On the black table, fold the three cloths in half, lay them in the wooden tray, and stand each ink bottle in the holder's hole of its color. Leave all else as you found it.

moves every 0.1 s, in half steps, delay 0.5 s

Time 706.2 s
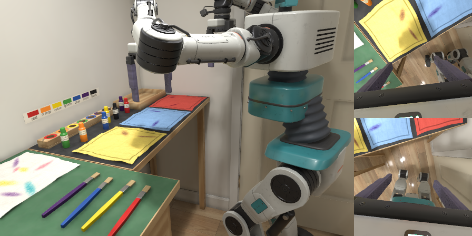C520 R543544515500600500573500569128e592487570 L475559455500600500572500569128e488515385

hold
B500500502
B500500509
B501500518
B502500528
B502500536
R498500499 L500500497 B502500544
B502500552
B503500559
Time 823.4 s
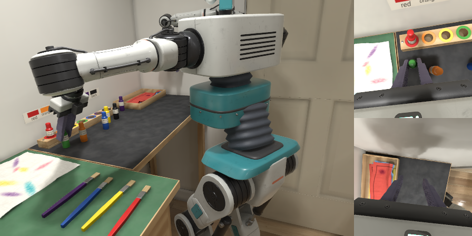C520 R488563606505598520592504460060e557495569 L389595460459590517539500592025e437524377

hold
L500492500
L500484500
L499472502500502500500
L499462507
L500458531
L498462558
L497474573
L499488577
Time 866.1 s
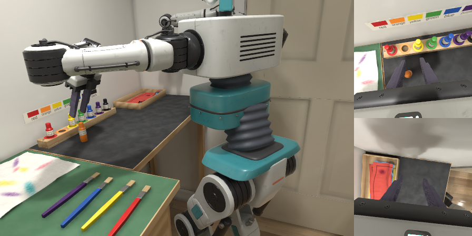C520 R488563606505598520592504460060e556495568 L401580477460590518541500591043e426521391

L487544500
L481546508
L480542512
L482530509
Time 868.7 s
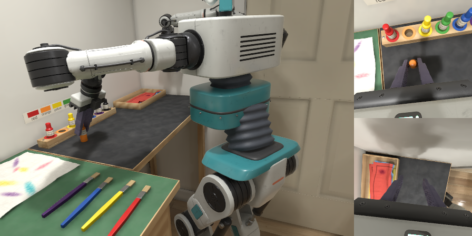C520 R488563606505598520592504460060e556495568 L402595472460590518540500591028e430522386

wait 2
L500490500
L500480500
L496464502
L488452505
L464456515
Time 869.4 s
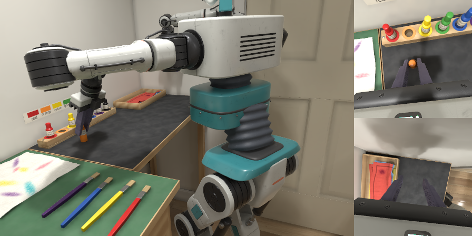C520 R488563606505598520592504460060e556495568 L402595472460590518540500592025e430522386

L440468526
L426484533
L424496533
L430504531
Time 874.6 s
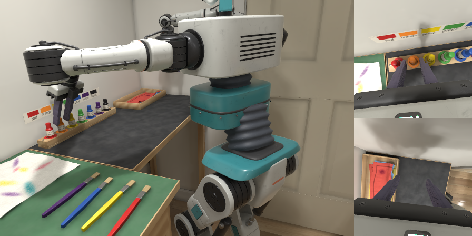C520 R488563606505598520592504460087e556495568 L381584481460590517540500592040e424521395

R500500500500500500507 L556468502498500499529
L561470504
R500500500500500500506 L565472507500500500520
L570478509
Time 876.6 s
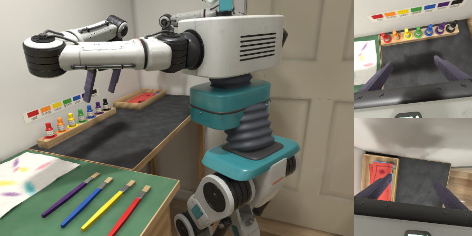C520 R488563606505598520592504460128e556495568 L421563482460590518540500591128e421517402

hold
hold
hold
hold
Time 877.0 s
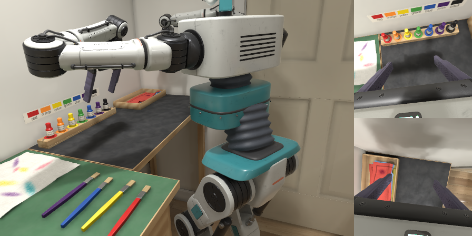C520 R488563606505598520592504460128e556495568 L421563482460590518540500591128e421517402

done
